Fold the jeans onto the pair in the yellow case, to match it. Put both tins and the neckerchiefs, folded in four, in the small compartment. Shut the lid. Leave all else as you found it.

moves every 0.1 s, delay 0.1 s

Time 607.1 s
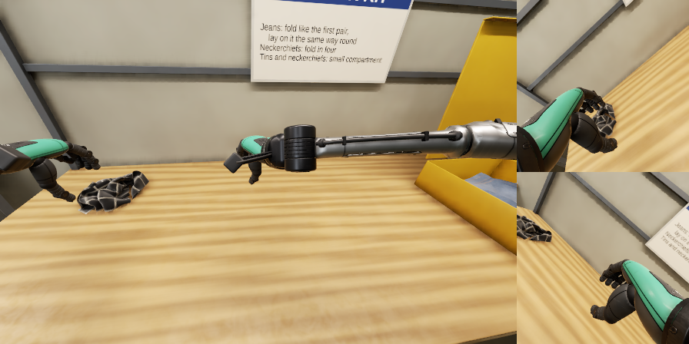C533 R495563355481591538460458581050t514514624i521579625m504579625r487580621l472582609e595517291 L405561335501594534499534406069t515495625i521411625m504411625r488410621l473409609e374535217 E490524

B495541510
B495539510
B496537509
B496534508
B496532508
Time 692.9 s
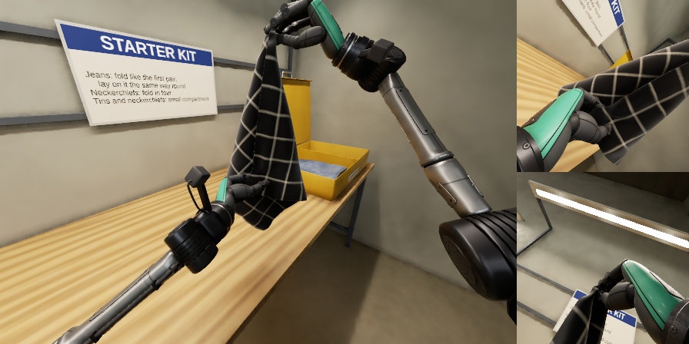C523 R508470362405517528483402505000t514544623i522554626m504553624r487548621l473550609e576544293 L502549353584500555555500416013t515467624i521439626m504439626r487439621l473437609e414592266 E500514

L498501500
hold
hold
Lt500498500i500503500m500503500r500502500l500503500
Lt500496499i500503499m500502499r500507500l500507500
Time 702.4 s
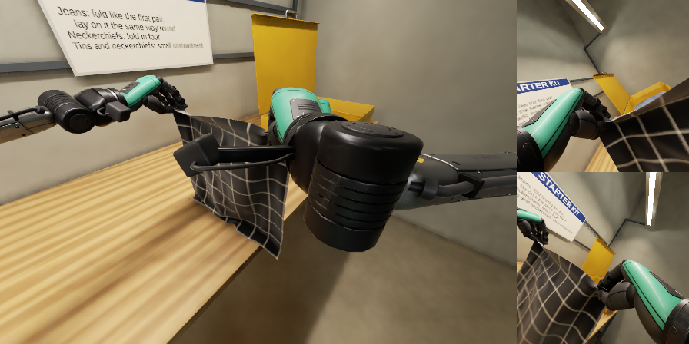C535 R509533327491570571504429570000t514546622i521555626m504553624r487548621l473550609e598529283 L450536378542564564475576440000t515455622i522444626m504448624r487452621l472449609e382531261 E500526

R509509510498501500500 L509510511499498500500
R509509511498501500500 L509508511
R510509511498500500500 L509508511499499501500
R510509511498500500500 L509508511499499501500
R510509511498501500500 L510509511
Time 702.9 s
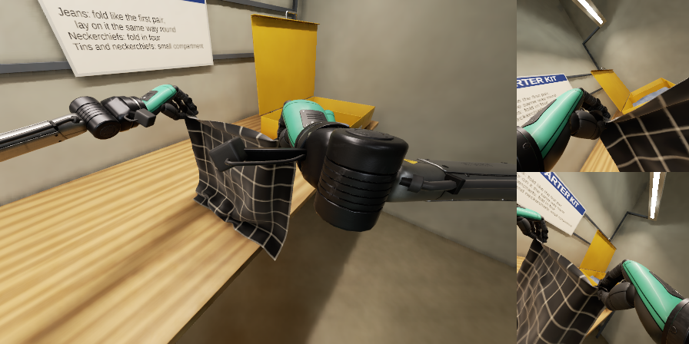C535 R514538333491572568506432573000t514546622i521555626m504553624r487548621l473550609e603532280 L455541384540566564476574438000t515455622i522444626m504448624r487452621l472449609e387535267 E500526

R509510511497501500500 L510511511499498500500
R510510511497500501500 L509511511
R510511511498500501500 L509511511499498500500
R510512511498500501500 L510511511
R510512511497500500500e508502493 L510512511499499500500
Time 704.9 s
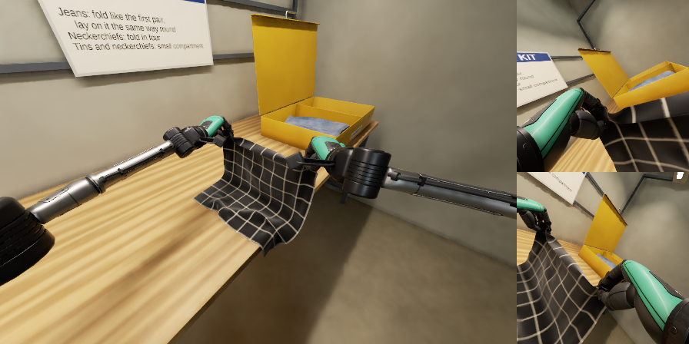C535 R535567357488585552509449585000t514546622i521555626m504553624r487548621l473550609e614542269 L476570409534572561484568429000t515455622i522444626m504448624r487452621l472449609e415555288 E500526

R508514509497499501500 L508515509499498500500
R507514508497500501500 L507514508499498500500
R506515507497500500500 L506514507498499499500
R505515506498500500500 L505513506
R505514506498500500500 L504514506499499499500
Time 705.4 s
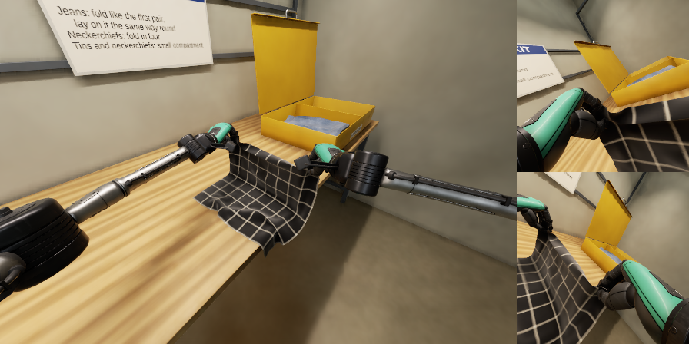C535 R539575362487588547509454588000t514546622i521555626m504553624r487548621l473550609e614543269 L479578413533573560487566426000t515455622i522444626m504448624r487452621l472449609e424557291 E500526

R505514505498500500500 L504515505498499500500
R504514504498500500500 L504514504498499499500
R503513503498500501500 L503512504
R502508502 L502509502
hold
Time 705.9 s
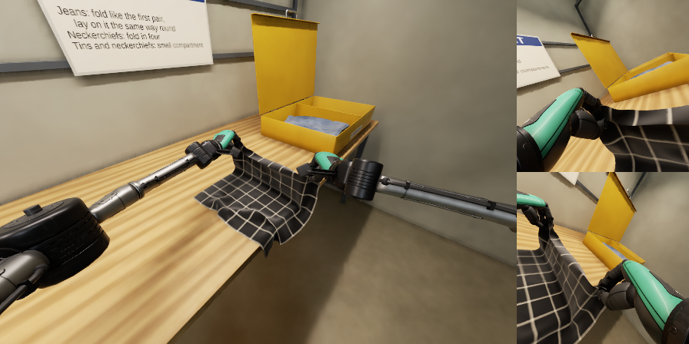C535 R541582364487589543509458590000t514546622i521555626m504553624r487548621l473550609e613545269 L481585416533574558489565425000t515455622i522444626m504448624r487452621l472449609e430558292 E500526

hold
hold
L500499500499500500500
hold
hold
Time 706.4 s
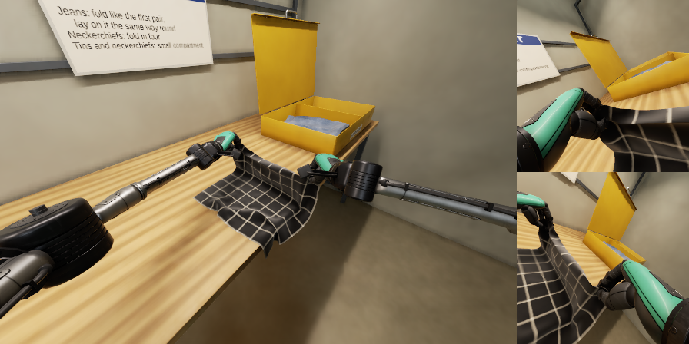C535 R541583364486589543509457590000t514546622i521555626m504553624r487548621l473550609e613546269 L482586416533574558489564424000t515455622i522444626m504448624r487452621l472449609e430557292 E500526

hold
hold
hold
hold
R504499504 L502499501501499500500
R507498509500501499500 L503498503
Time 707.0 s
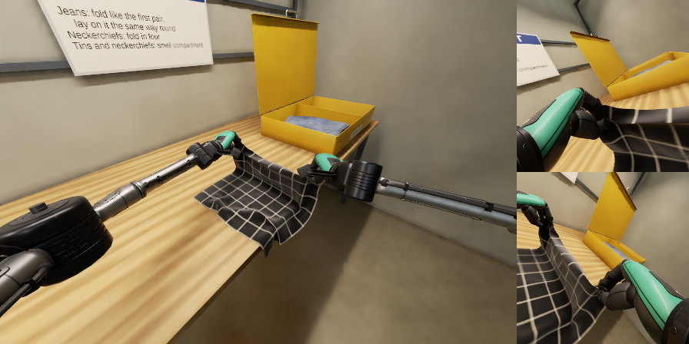C535 R542583365486589543509457590000t514546622i521555626m504553624r487548621l473550609e613545269 L482585416533574558489564424000t515455622i522444626m504448624r487452621l472449609e430558292 E500526

R509497510501502499500 L504498504501499500500
R509497510 L505497505501498500500
R509497510501501500500 L505497504
R508496510502501500500e499497501 L505497504501498500500
R508497510502501500500e499497501 L504497504
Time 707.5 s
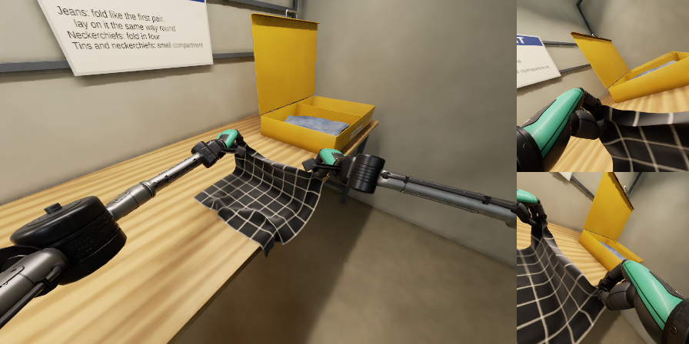C535 R546581371488588545511456589000t514546622i521555626m504553624r487548621l473550609e613545269 L484584419532573560491565425000t515455622i522444626m504448624r487452621l472449609e436558293 E500526

R509497510e499496502 L504498504501499500500
R508498510501501500500e499499502 L504498504501498500500
R508497510502502500500 L505497504
R508496510 L505496504501498500500
R508497509501501500500 L504497504
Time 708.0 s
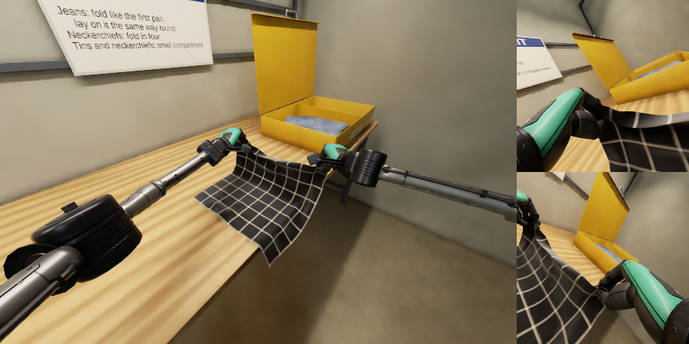C535 R551580376489587548513454588000t514546622i521555626m504553624r487548621l473550609e612544270 L487583421530572562493567426000t515455622i523444626m504448624r487452621l472449609e442558294 E500526

R505498505
hold
hold
hold
hold
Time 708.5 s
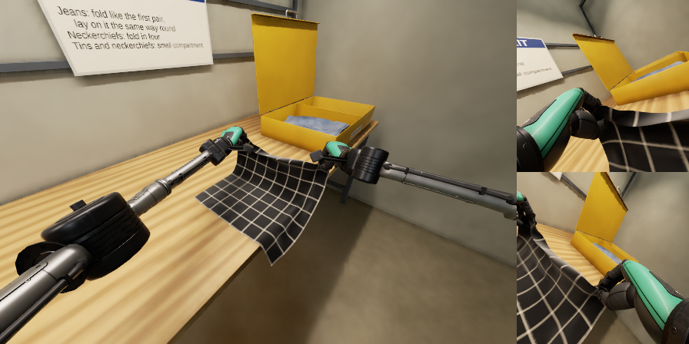C535 R552579378489587548513453587000t514546622i521555626m504553624r487548621l473550609e612544270 L487583422529572563494567426000t515455622i523444626m504448624r487452621l472449609e444557294 E500526

hold
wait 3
R495501493499499500500 L497500498500501500500
R490503486498498500500 L494503496499502500500
R489505482498498500500 L492505494498503500500
R488505482498498500500 L491504493498503500500
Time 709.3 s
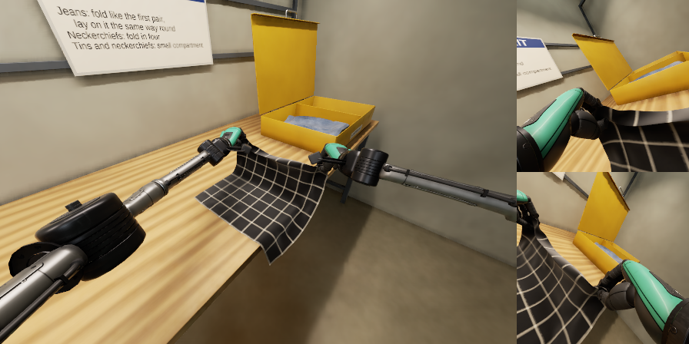C535 R550580374489588547512455588000t514546622i521555626m504553624r487548621l473550609e613545269 L486584420531573561492566425000t515455622i523444626m504448624r487452621l472449609e439557294 E500526

R488505483497498500500 L491505491499503500500
R488505483497498500500 L490506490499503500500
R488506483 L489507489499502500500
R488506484 L489506488499501500500
R487506484e500500500 L488507487
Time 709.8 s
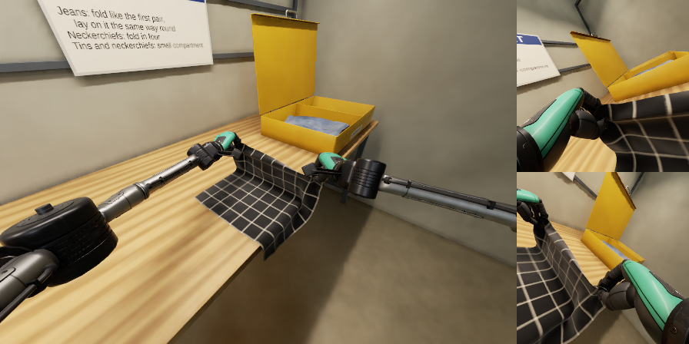C535 R543584365487589543509458590000t514546622i521555626m504553624r487548621l473550609e614546268 L481587415533574558489564424000t515455622i523445626m504448624r487452621l472449609e428560291 E500526

R487506484500499501500 L487506486
R487507484 L487507485
R487508483500500500500 L487507485500501500500
R486509483502500499500 L487508486500502501500
R487511483503500499500 L487509486500503501500
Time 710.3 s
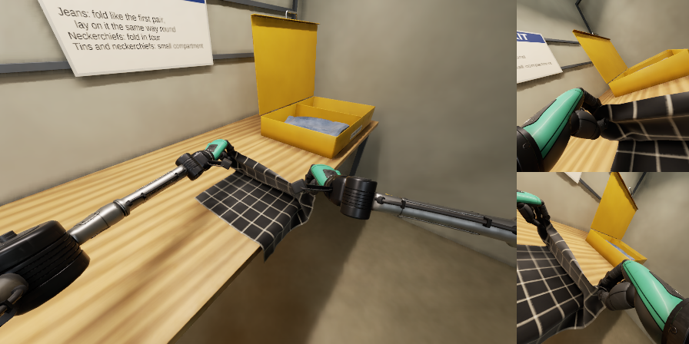C535 R536588356487589544509457590000t514546622i521555626m504553624r487548621l473550609e613548268 L474591408533574558488564424000t515455622i523445626m504448624r487452621l472449609e417566285 E500526

R487512483504500499500 L487510485499503501500
R487512483505501499500 L487511485499503502500
R486513482505501499500 L487511485500503502500
R486513483505500499500e493510505 L488511486500504502500
R487513484504500499500e493509505 L488511486499503502500
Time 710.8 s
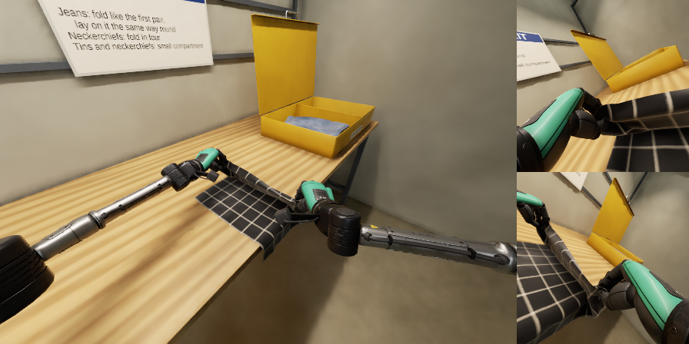C535 R529595347489585551509449586000t514546622i521555626m504553624r487548621l473550609e610554270 L467597400534576556482564425000t515455622i523445626m504448624r487452621l472449609e408566280 E500526

R487512484504500499500e492511505 L488511487499503501500
R487512484504500499500e492512504 L488511487500503501500
R487512484503500499500e491512505 L488510487500502502500
R488512485503501499500 L489510487499502502500
R488513485503501499500 L490511488500502501500
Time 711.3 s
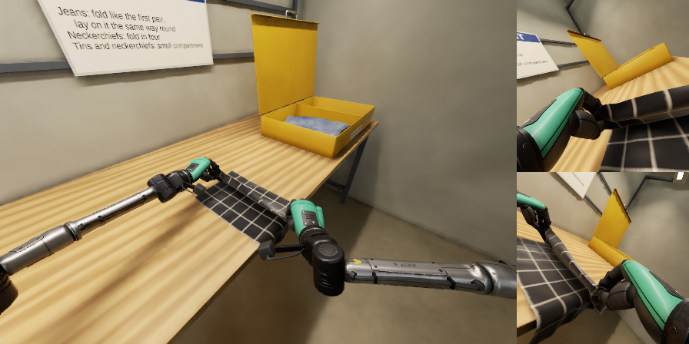C535 R522601339491581557508443582000t514546622i521555626m504553624r487548621l473550609e606560272 L460602393534577554476562425000t515455622i523445626m504448624r487452621l472450609e400565274 E500526

R489512487503500499500 L490510489500502501500
R490512487503500499500 L490511489500502501500
R490513488 L491509489500502501500
R491512489502500500500 L491509490
R495507493 L495506494
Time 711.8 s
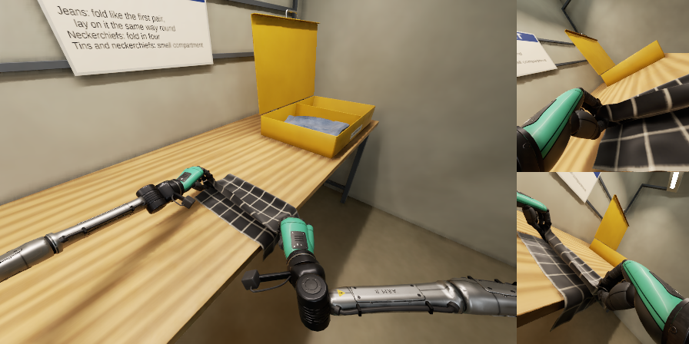C535 R516608333492579561508439579000t514546622i521555626m504553624r487548621l473550609e601567274 L455608387534578552473562426000t515455622i523445626m504448624r487452621l472450609e396566270 E500526

R498502497
hold
hold
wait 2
Rt503512495i499487495l500501500 Lt502487495i498511496m500503499r500499500l500499500
R501500500t502504499i499493497m500499500r500504500l499504500 Lt501495498i498506497m500500499r500496500l500496500
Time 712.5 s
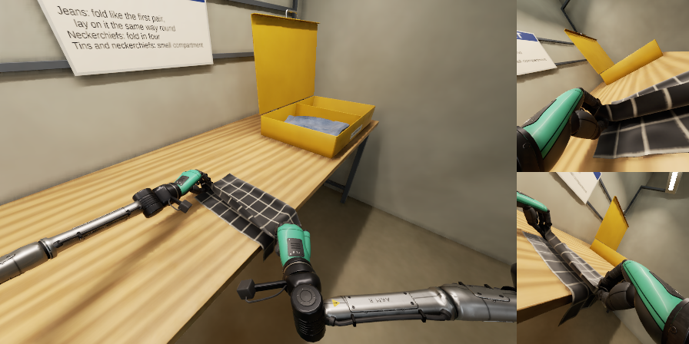C535 R515609331492578562508439579000t514546622i521555626m504553624r487548621l473550609e600568274 L455609386535578552473562426000t515455622i522444626m504448624r487451621l472449609e396566269 E500526

Rt501494502i500499499m500503501r500508500l498508500 Lt500504502i498501499m500497501r500492500l501494500
Rt501491502i500501499m500504501l500506500 Lt500508502i499499499m500496501r500492500l499493500
Rt500491502i500501499m500504501r500506500l500506500 Lt501509502m500496501l500495500
Rt500494501l501503500 Ll500497500
Rt500495500i500504500m500503500r500504500l500505500 Lt500504500i500497500m500497500r500497500l500496500
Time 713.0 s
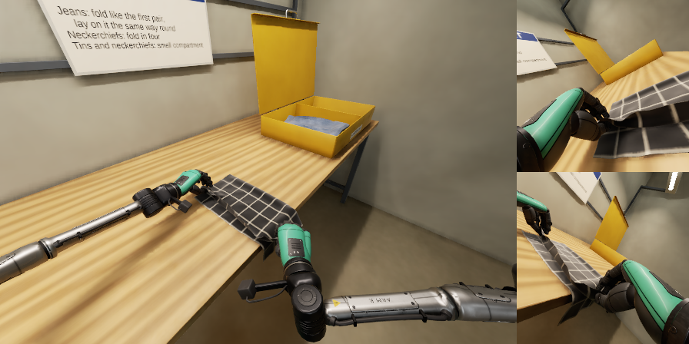C535 R516609332492578562508439579006t515536625i521557625m504557626r487557621l472559609e600568274 L454609386534578552473562426005t515464624i521443625m504443625r487443621l472441609e396566269 E500526

Rt500497500
hold
hold
Rt500497500i500503500m500503500r500503500l500503500 Lt500503500i500497500m500497500r500497500l500497500
L500499499
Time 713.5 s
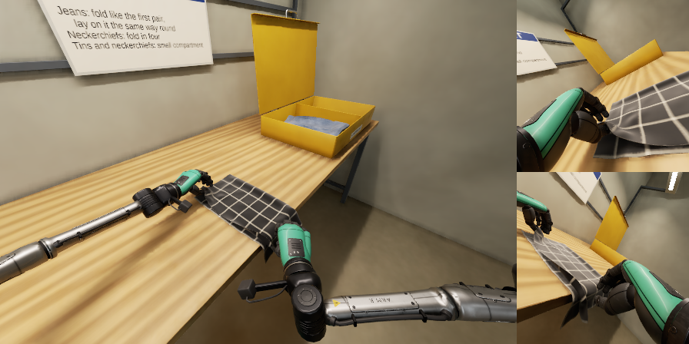C535 R516609332492578562508439579012t515533624i521560625m504560625r487561621l472563609e600568274 L454609386535578552473562426011t515466624i521440625m504440625r487440621l472438609e396566269 E500526

hold
L499499500
Rt500497500i500503500m500503500r500503500l500503500 Lt500502500i500497500m500497500r500498500l500498500
R500500500 Lt500502500
Lr500498500
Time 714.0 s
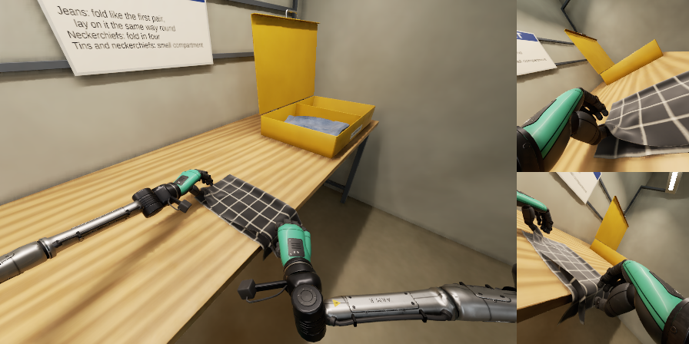C535 R516609332492578562508439579020t514529624i521565625m504564625r487565621l472567609e600568274 L454609386535578552473562426018t515470624i521436625m504436625r487436621l472434609e396566269 E500526

hold
R500501498t501499500i500501500m500501500r500501500l500501500 L499499499t500501500r500499500l500499500
R500501497 L497499497
R500502494t500498500i500502500m500502500r500502500l500502500 L493499496t500502500i500499500m500499500r500499500l500498500
R500502492 L490499494
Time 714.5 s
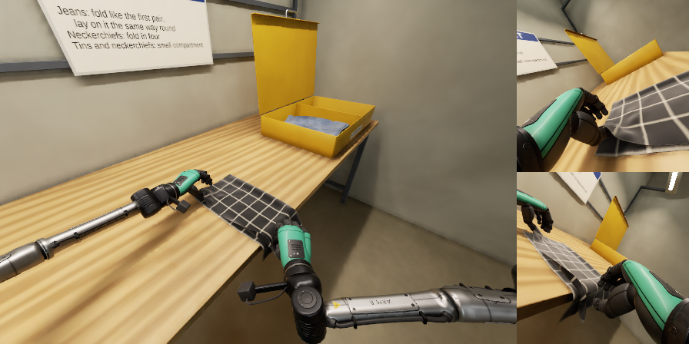C535 R516610330492578562508439579024t515527624i521566625m504566625r487567621l472569609e600568273 L453609385534578552473562426021t515471624i521435625m504435625r487435621l472433609e395566268 E500526

R501502490t500498500i500502500m500502500r500502500l500502500e500500499 L488499493i500498500m500498500r500498500
R501502489e500499499 L486499493m500499500r500499500
R502501488t500498500i500502500m500502500r500502500l500502500 L485498494t501502500m500498500r500498500l500498500
R502500487 L485496495
R503499485t500498500i500502500m500502500r500502500l501502500 L483495496t500502500i500498500m500498500r500498500l500498500
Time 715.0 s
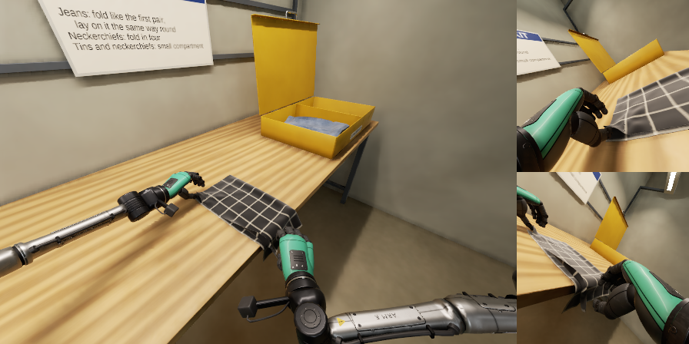C535 R516611324492578562508439579029t515525624i521569625m504569625r487569621l472571609e601569272 L445608382534578552473562426025t515473624i521433625m504433625r487432621l472430609e390563265 E500526

R505499483 L480493498
R506498482t500498500i500502500m500502500r500502500l500502500 L477491500t500502500i500498500m500498500r500498500l500498500
R506496481 L476489500
R505497484e504499497 L481491500
L490496500
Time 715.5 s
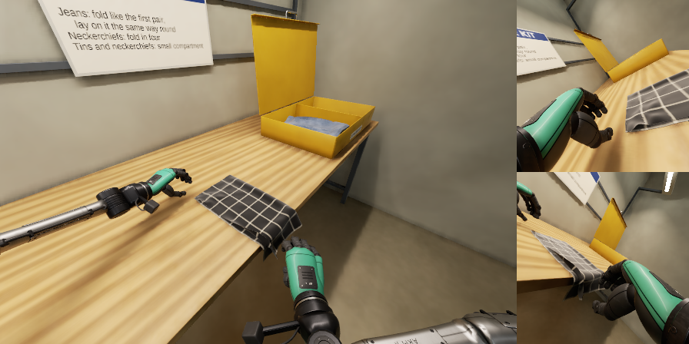C535 R519610315492578562508439579033t515523624i521571625m504571625r487572622l472574609e604570269 L434604381535578553473562426030t515475624i521431625m504431625r487430621l472428609e386554264 E500526

hold
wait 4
L501499500
hold
hold
hold
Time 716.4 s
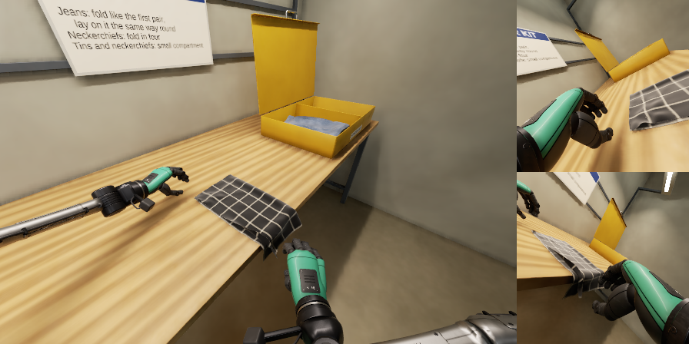C535 R519610315492578562508439579033t515523624i521571625m504571625r487572622l472574609e604569269 L434604381534578552473562426030t515476624i521431625m504430625r487430621l472428609e386553264 E500526

R500499494506499499500t500498500i500501500m500502500r500502500l500502500 L499488496502501500500t500502500i500498500m500498500r500498500l500498500
R500499488511498498500t500497500i500502500 L498476491504501499500t500503500i500496500m500497500r500497500l500497500
R500499485512497498500t500497500i500503500m500503500r500503500l500503500 L496470489504500499500t500504500m500497500r500497500l500496500
R500499486512497498500 L496471489504500499500i500497501m500497500r500497500
R500499487513497498500t500497500i500503500m501503500r500503500l500503500 L497471490505501499500t500504501i500497501m500497500r500497500l500497500
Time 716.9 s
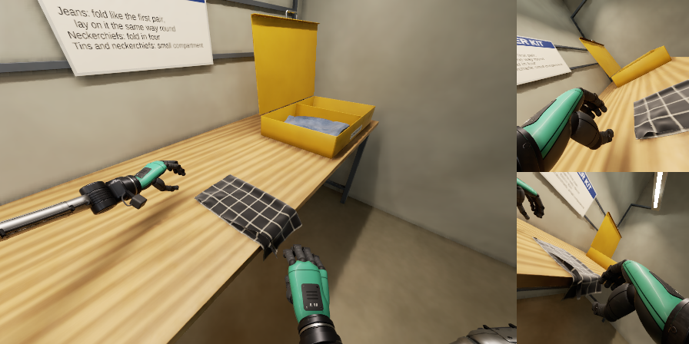C535 R519609310492567574503426567039t515520624i521574625m503574626r487575622l472577609e604572267 L432592378536574557473566430037t515479624i521427625m504427625r487427621l472424609e382551258 E500526

R500499487513497498500 L497472490505501499500t500503500
R499499487513497498500t501496500i500503500m500503500r500503500l500503500e500511490 L497472490504500498500t500504500i500497500m500497500r500497500l500497500
R499499487513497498500t501498500e501514485 L497472490504500498500t500501500i500499500m500498500r500498500
R500500487512497498500t500497500i500503500m500503500r500503500l500503500e502513485 L497471490505501499500t500504500i500496500m500496500r500496500l500496500
R501500488511498498500e502511486 L497473491505501499500t500503500
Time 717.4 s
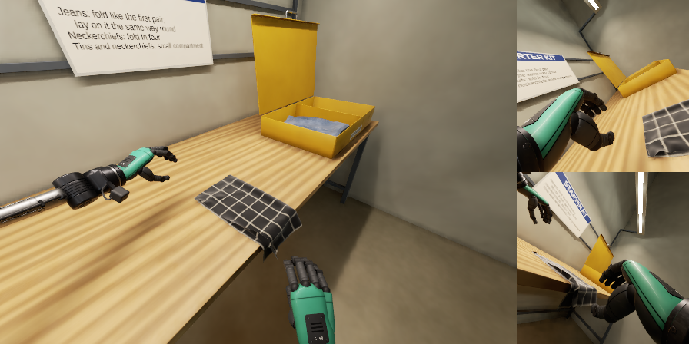C535 R519608303489548587497412548047t515516624i521578625m504578626r487578622l472580609e604578262 L431577373538568563474573437045t515483624i521423626m504423625r487422621l472420609e378547250 E500526

R501500493507499499500t500498500e501507491 L498483495
R500500498 L500495498
hold
R500499500500500500500
hold
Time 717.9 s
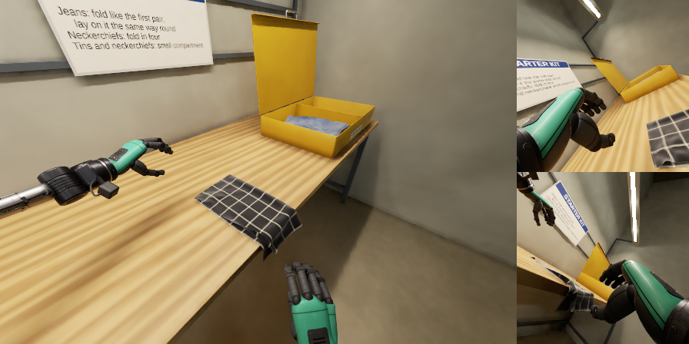C535 R519608302489543590495409542050t515514624i521579625m504579626r487580622l472582609e604580259 L430572371538567564474574438050t515486624i521421626m504421625r487420621l472418609e377546248 E500526

hold
R500500500
L501502499499500501500
L502505498498500501500
L503509497497499502500
L505513495496499503500
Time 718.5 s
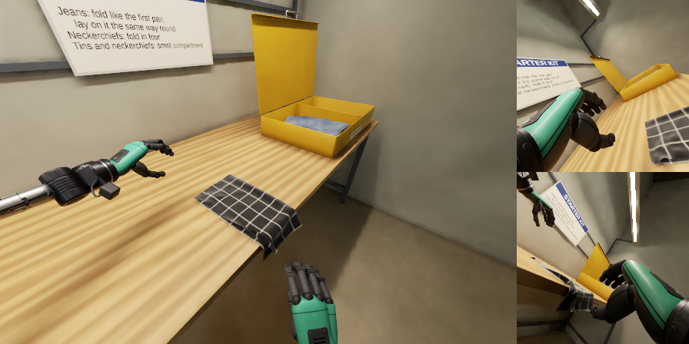C535 R519608302489543590495409542050t515514624i521579625m504579626r487580622l472582609e604580259 L431575370537569562473572436050t515486624i521421626m504421625r487420621l472418609e377546248 E500526

L506515494495498503500
L506516494496497503500
L505517493496496504500e500504498
L505515493497496504500e499498498
L506511494500495503500e499498499
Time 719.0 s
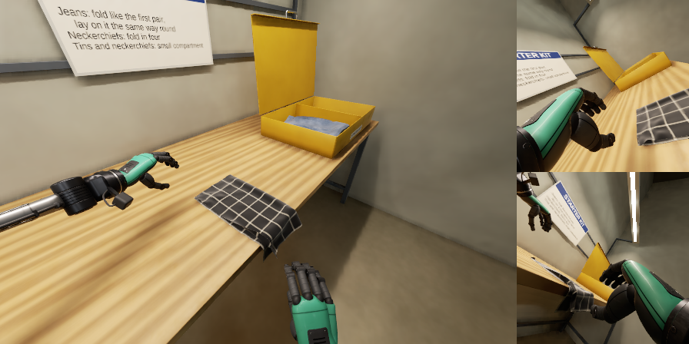C535 R519608302489543590495409542050t515514624i521579625m504579626r487580622l472582609e604580260 L433583367529575559472566430050t515486624i521421626m504421625r487420621l472418609e377547247 E500526

L508510493501494502500e500502499
L508505493504495502500e499502497
L508502490506496502500e499500496
L510501486508498501500e498498495
L513497484510500500500e498498494
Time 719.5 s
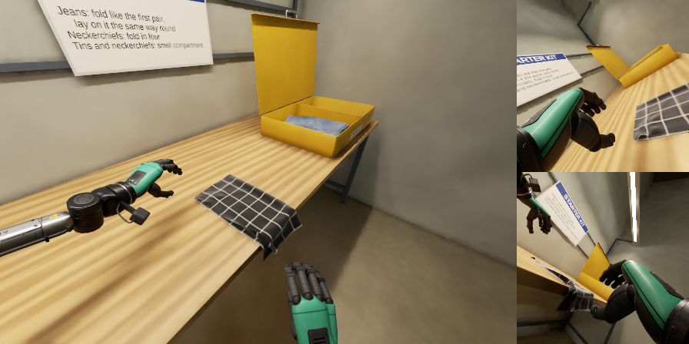C535 R519608302489542590495409542050t515514624i521579625m504579626r487580622l472582609e604580259 L438586362521571567476571433050t515486624i521421626m504421625r487420621l472418609e376547245 E500526

L516496482510502499500e498500494
L519493479511504497500e498499494
L522490477511506496500e498499494
L524488476511508495500e499500495
L524488475510509494500e499500495
